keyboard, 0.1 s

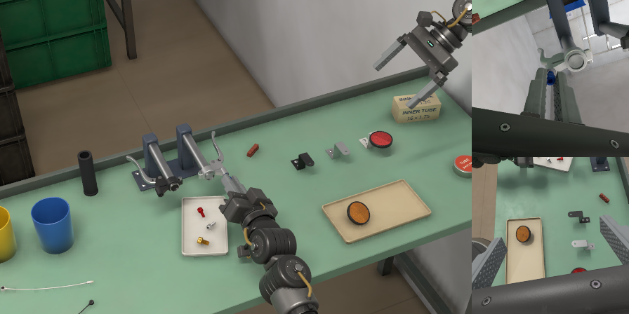R 336 1011 1307, -69 68 -25, -47 -16 87, 110. L -10 1195 1201, -40 5 91, -78 -54 -32, 10. Camera 1305, 0 68 73, 100 0 0

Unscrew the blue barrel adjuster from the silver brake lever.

L> i5 q1 l11 x10
